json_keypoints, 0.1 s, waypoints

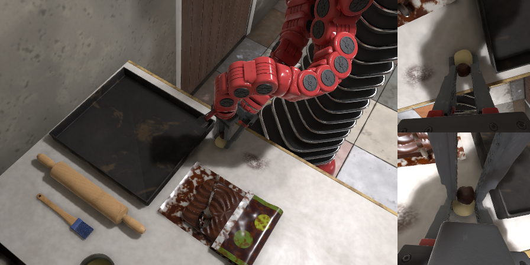R 448 297 17, 60 35 -72, 50 -87 0, 38. L 451 299 61, -8 -5 -100, 50 -87 0, 24. Camera 699 934 1083, -14 -53 -83, -98 18 5
{"right": {"points": [375.3, 255.8, 103.3, 433.3, 322.6, 17.1, 462.3, 272.1, 17.1]}, "left": {"points": [460.3, 304.4, 180.7, 462.0, 279.8, 61.2, 440.0, 318.0, 61.1]}}

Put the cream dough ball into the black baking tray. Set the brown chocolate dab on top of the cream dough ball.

{"right": {"points": [375.3, 255.2, 103.6, 433.2, 322.3, 17.6, 462.2, 272.1, 17.5]}, "left": {"points": [460.0, 305.0, 181.4, 461.6, 280.5, 61.9, 439.8, 318.3, 61.9]}}
